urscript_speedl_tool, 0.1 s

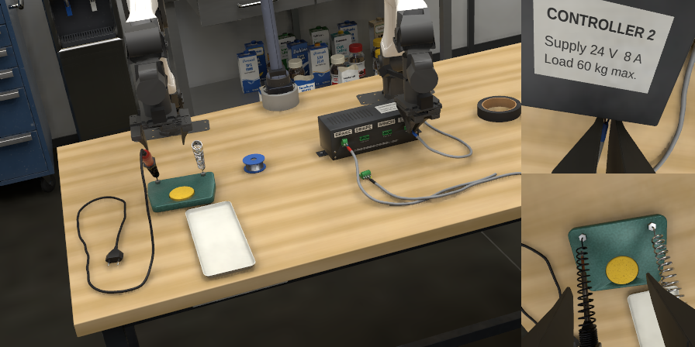R -300 722 1524, 0 100 -2, 99 1 17, 75. L 246 801 1622, 1 100 0, 97 -1 26, 9. Camera 849, -6 47 88, 99 12 0

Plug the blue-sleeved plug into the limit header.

speedl(in_tool([0.000, 0.000, 0.000, 0.00, 0.00, 0.00]), a=5) # right
rq_move(0) # right
speedl(in_tool([0.010, 0.000, 0.000, 0.00, 0.00, 0.00]), a=5) # left
rq_move(241) # left
